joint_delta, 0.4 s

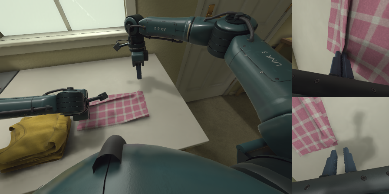R joints 98 16 -100 65 -74 91 -34, 540 -93 888, -14 0 -99, 98 -16 -13, 16. L joints 88 42 -107 125 40 -86 1, 466 171 822, 60 18 -78, -80 5 -60, 2. Torso joints 300. Base. Head -14 48. Camera 105 -19 1226, 64 -16 -75, -24 -97 0

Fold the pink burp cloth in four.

L505498503503501492500520 B500500500
